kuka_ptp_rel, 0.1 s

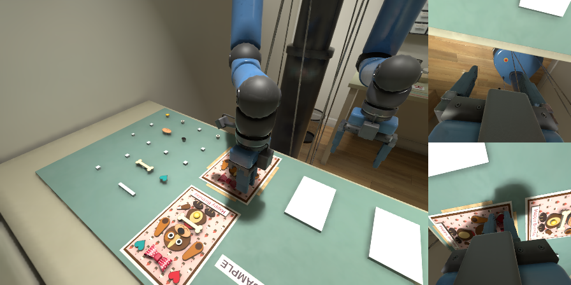R joints -25 20 80 0 -101 -56, 515 -13 41, 0 0 -100, 99 -16 0, 20. L joints 0 -24 130 0 -106 -9, 283 217 54, 0 0 -100, -15 -99 0, 94. Torso joints 755. Base. Camera 866 81 423, -72 -37 -59, -47 89 1

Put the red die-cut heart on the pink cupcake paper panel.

R: GRIP(15.4)
